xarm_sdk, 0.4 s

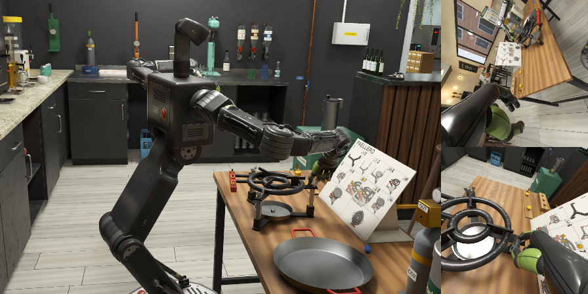R 377 -396 155, -30 3 -95, 63 76 -17, 0, tips 33 78 94, 25 100 125, 5 40 64, -10 38 58, -22 38 54. L 403 428 312, 42 -3 -90, -14 99 -10, 26, tips 16 -26 125, 24 -67 125, 6 -67 125, -10 -40 66, -21 -39 60. Base. Camera -681 -1525 734, 48 83 -28, 87 -49 5
right.set_servo_cartesian([376.6, -395.9, 155.0, -169.7, -14.2, 137.7])
right.set_gripper_position(0)
right.move_thumb(32.7, 78.2, 94.3)
right.move_index(24.6, 100.4, 124.5)
right.move_middle(5.5, 40.2, 64.0)
right.move_ring(-9.9, 37.6, 58.4)
right.move_little(-21.7, 37.7, 54.4)
left.set_servo_cartesian([403.1, 427.9, 311.6, -173.7, 24.5, -169.3])
left.set_gripper_position(234)
left.move_thumb(15.5, -26.0, 124.6)
left.move_index(23.7, -67.3, 125.4)
left.move_middle(6.3, -67.5, 125.0)
left.move_ring(-9.9, -39.9, 65.8)
left.move_little(-21.1, -38.7, 59.9)
base.move(0.0, 0.0, 0.0)

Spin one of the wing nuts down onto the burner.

right.set_servo_cartesian([395.8, -384.2, 154.5, -169.5, -14.2, 137.7])
right.move_thumb(32.6, 78.3, 94.2)
right.move_index(29.4, 111.5, 121.1)
right.move_middle(5.5, 39.9, 64.7)
right.move_ring(-9.9, 37.6, 58.2)
right.move_little(-21.8, 37.1, 55.1)
left.set_servo_cartesian([403.2, 427.8, 311.7, -173.7, 24.4, -169.3])
left.set_gripper_position(232)
left.move_thumb(15.2, -25.5, 124.2)
left.move_index(23.7, -67.7, 125.5)
left.move_middle(6.3, -68.0, 125.7)
left.move_ring(-10.0, -40.7, 65.1)
left.move_little(-20.8, -38.6, 60.0)
base.move(0.2, 0.1, 0.0)
